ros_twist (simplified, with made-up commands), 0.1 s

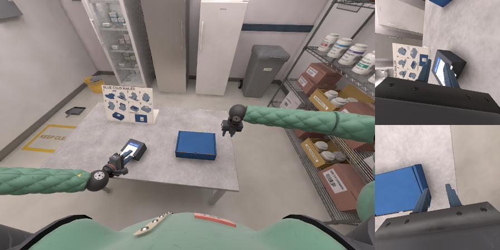R 617 -256 168, 9 -1 -100, -9 -100 0, 40. L 492 342 138, 84 -29 -46, -44 13 -89, 31. Base. Head 0 49. Camera 138 2 813, 66 0 -75, 0 -100 0

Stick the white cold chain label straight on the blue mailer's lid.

right_twist: {linear: {x: 0.087, y: 0.005, z: -0.004}, angular: {x: 0.07, y: 0.87, z: -0.03}}
right_gripper: {position: 0.040}
left_twist: {linear: {x: -0.043, y: 0.248, z: -0.026}, angular: {x: -0.07, y: -0.32, z: -0.04}}
left_gripper: {position: 0.031}
cmd_vel: {linear: {x: 0.000, y: 0.000}, angular: {z: 0.00}}
head: {pan: 0.00, tilt: 0.00}
